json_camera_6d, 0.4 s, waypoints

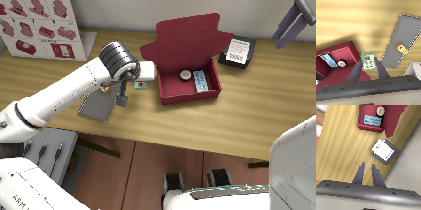R 393 -210 533, 8 37 93, -12 -92 38, 26. L -63 -91 607, 8 1 100, -100 1 8, 44. Base. Camera 643, -8 -39 -92
{"right": {"position": [0.393, -0.210, 0.533], "rotation": [-0.990, 0.138, 0.029, -0.117, -0.918, 0.378], "gripper": 0.026}, "left": {"position": [-0.063, -0.091, 0.607], "rotation": [0.005, 1.000, -0.011, -0.997, 0.006, 0.079], "gripper": 0.044}, "base": [0.000, 0.000, 0.000]}

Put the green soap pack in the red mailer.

{"right": {"position": [0.393, -0.210, 0.534], "rotation": [-0.990, 0.138, 0.028, -0.117, -0.918, 0.379], "gripper": 0.026}, "left": {"position": [0.044, -0.142, 0.633], "rotation": [0.129, 0.991, -0.018, -0.991, 0.129, 0.029], "gripper": 0.043}, "base": [0.000, 0.000, 0.000]}
